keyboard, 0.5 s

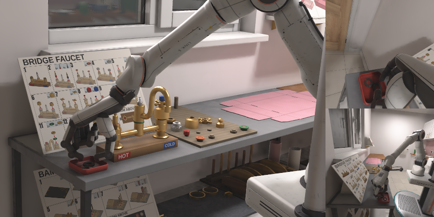R -184 545 1424, 0 100 -9, -100 0 6, 14, tips 24 40 155, 25 89 157, 9 62 94, -14 59 84, -31 58 76. Base. Camera 559, 1 26 97, 100 -4 0

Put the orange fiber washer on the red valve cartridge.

> d1 r40 w5 z8 thumb -1 -4 0 index -1 7 0 middle 0 0 10 ring 0 -2 8 little -1 0 5
